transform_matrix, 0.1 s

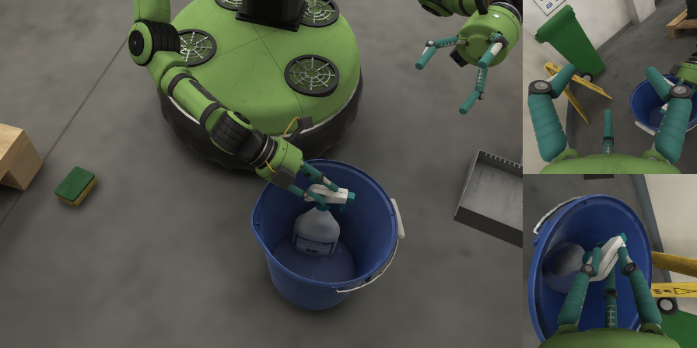R 430 267 270, -5 83 -56, -3 56 83, 29. L 370 415 564, 93 -37 -7, -37 -93 -7, 102. Camera 946 279 1083, -53 -15 -84, -29 96 1
right matrix: -0.998 -0.031 -0.050 0.430 -0.059 0.557 0.828 0.267 0.002 0.830 -0.558 0.270; gripper: 0.029
left matrix: 0.040 -0.370 0.928 0.370 -0.089 -0.927 -0.365 0.415 0.995 -0.068 -0.070 0.564; gripper: 0.102

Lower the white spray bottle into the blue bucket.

right matrix: -0.998 -0.031 -0.050 0.430 -0.059 0.557 0.828 0.265 0.002 0.830 -0.558 0.266; gripper: 0.000
left matrix: 0.040 -0.370 0.928 0.371 -0.088 -0.927 -0.365 0.415 0.995 -0.067 -0.070 0.564
